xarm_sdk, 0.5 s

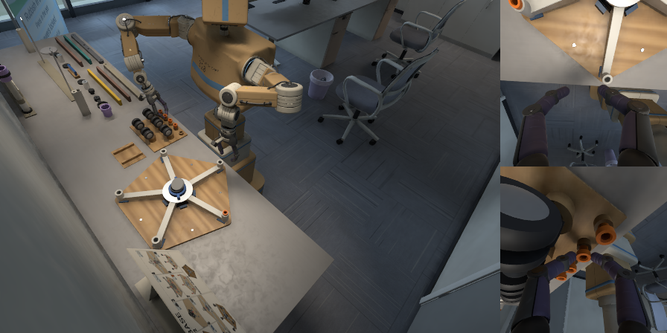R 280 -201 39, -21 36 -91, -87 -50 0, 21, tips 0 -19 147, 0 18 148. L 301 358 188, 0 0 -100, 11 -99 0, 44, tips 0 31 146, 0 -30 146. Base. Camera 837 942 1067, -50 -41 -76, -72 69 9
right.set_servo_cartesian([280.3, -201.2, 39.0, 179.9, 24.6, -60.0])
right.set_gripper_position(142)
right.move_thumb(0.0, -19.3, 146.6)
right.move_index(0.0, 18.3, 147.7)
left.set_servo_cartesian([301.3, 358.3, 187.6, 180.0, -0.2, 6.3])
left.set_gripper_position(299)
left.move_thumb(0.0, 30.9, 146.1)
left.move_index(0.0, -30.1, 146.4)
base.move(0.0, 0.0, 0.0)

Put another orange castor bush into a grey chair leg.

right.set_servo_cartesian([283.1, -197.5, 81.1, 179.5, 24.2, -60.7])
right.set_gripper_position(31)
right.move_thumb(0.0, -13.3, 144.2)
right.move_index(0.0, 7.6, 142.9)
left.set_servo_cartesian([301.4, 358.3, 187.6, 180.0, -0.3, 6.4])
left.set_gripper_position(300)
left.move_thumb(0.0, 31.6, 145.9)
left.move_index(0.0, -30.2, 146.4)
base.move(0.0, -0.1, 0.0)
